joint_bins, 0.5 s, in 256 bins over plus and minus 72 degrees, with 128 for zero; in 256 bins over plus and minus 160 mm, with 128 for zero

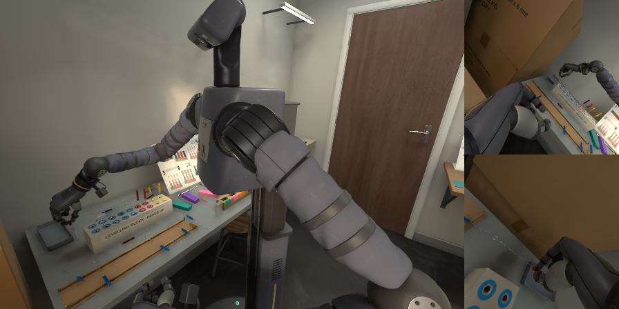R joints 32 41 -45 106 23 -68 14, 565 -227 132, 15 -30 -94, 89 45 0, 0, tips 15 37 124, 16 57 126, 6 44 72, -10 40 64, -21 40 58. L joints -39 45 -1 117 127 -40 -21, 280 162 151, -17 -96 -24, -99 16 5, 6, tips 15 -32 125, 15 -62 125, 7 -44 74, -10 -40 66, -21 -39 59. Torso joints 801. Base. Camera 253 577 603, -34 -88 -32, -94 35 1

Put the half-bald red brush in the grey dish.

138 128 130 88 145 155 102 0 128 128 128 128 128 128 128 128 128 128 128 128 128 128 128 128 128 128 128 128 128 128 18 128 128 128 128 128 128 128 128 128 128 128 128 128 128 128 128 128 128 128
